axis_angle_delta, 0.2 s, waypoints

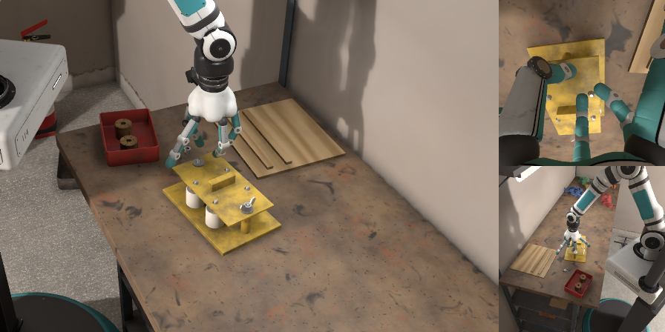R 473 163 108, 0 -1 -100, 94 -34 0, 34, tips 0 -25 146, 112 -37 129, 15 20 147, -14 20 146, -112 -36 130. Base. Camera 583 -946 948, -2 78 -62, 99 7 7

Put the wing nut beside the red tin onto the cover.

position: -3.2 5.3 -1.2; rotation: 0.06 -0.01 1.00 7.5; gripper: 3.4; thumb: 0.0 0.0 0.0; index: -0.1 0.0 0.0; middle: 0.0 0.0 0.0; ring: 0.0 0.0 0.0; little: 0.0 0.0 0.0
base: 0.0 0.0 0.0
